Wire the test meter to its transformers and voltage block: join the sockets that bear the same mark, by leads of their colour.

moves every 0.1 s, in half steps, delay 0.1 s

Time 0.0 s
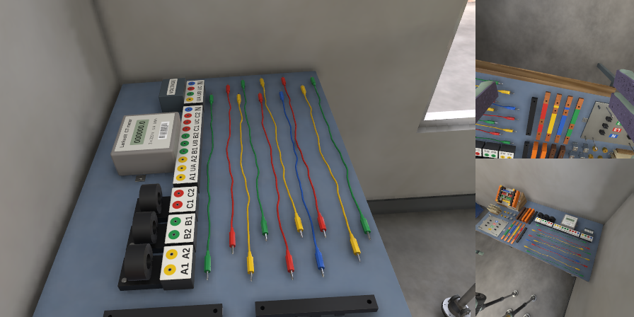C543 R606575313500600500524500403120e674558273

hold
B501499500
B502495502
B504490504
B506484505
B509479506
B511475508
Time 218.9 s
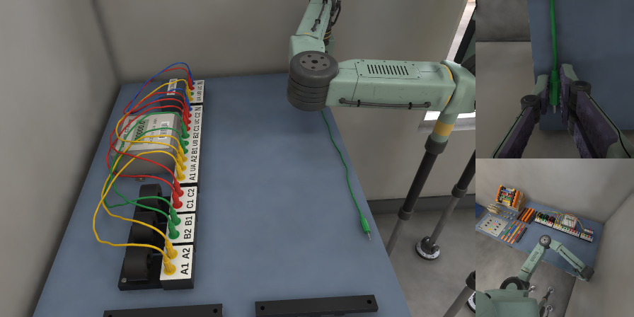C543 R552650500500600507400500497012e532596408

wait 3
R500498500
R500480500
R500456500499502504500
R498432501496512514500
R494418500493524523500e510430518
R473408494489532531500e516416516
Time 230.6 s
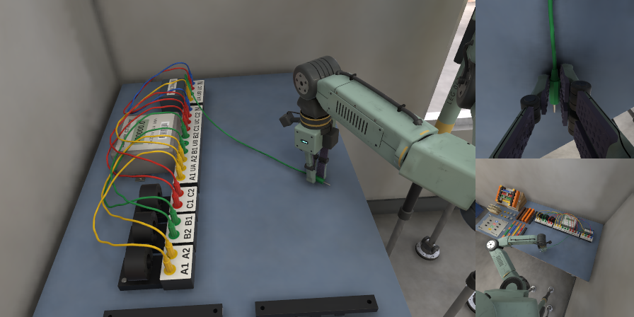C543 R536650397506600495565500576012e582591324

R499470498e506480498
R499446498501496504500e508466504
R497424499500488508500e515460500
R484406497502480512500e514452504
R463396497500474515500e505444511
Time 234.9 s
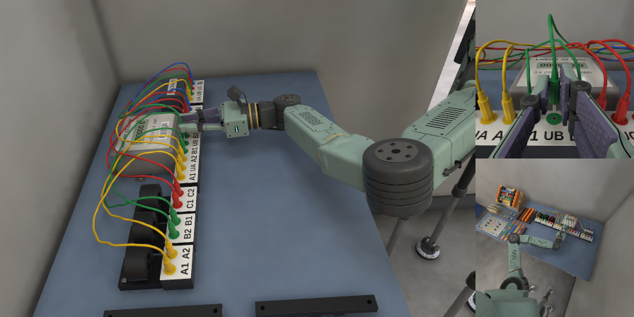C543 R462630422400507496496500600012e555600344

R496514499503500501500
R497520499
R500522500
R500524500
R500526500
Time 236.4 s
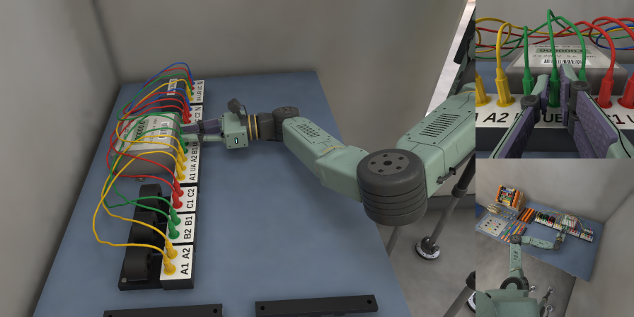C543 R461638422400506496496499600012e555606345

hold
R500500500
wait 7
R500500500500500500510
R500500500500500500506
hold
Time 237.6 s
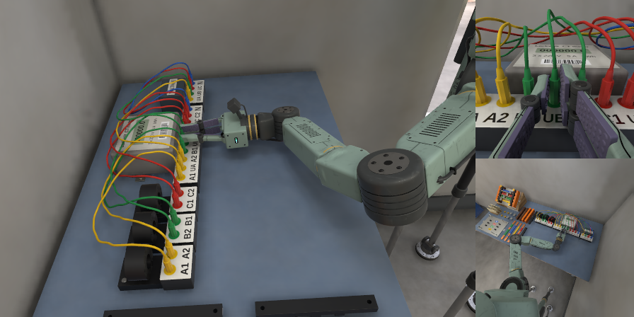C543 R461638422400506496496499600012e555606345

hold
R504500501
R517494501
R532490501
R551484501
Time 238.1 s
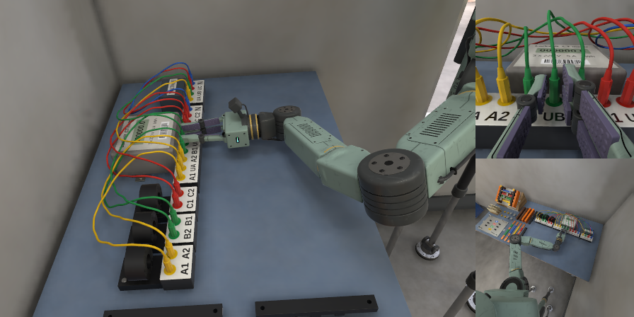C543 R463637422400507496496499600018e555606344

R563476501500500500522
R566462504
R566454502500500500540
R551456503500500500536
R538464501
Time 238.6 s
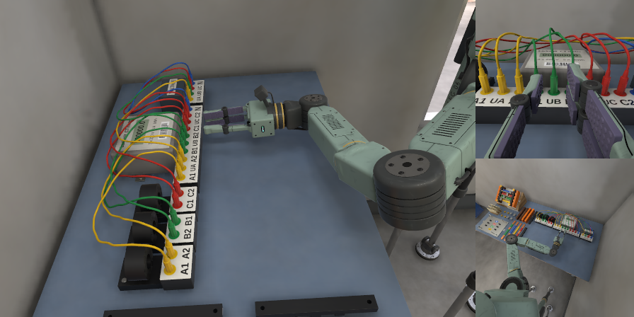C543 R479630423400507497497499600032e559602340

R519478500
hold
hold
hold
hold
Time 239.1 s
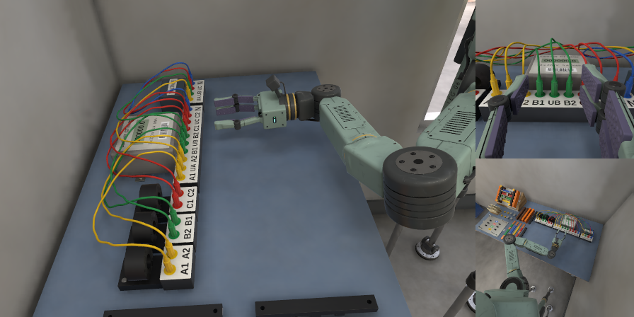C543 R484625423400507497496499600060e561600338

hold
hold
hold
hold
hold
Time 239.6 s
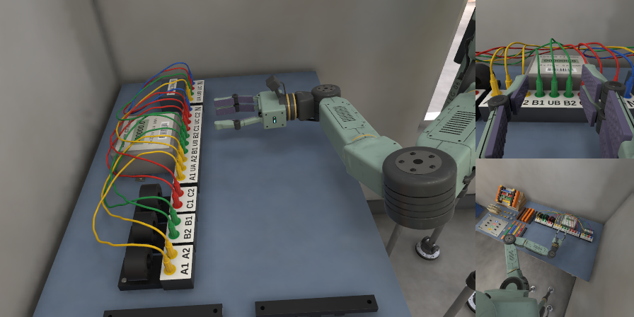C543 R484625423400507497496499600060e561600338

hold
hold
hold
hold
hold
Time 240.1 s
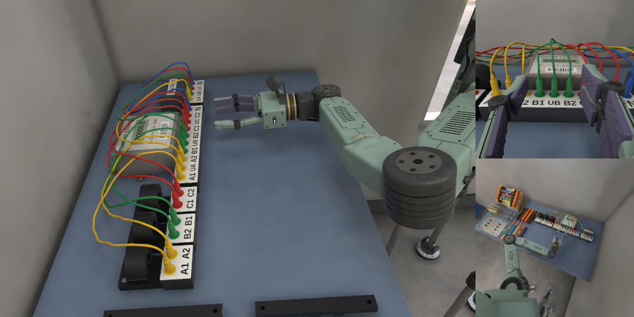C543 R484625423400507497496499600060e561600338

done
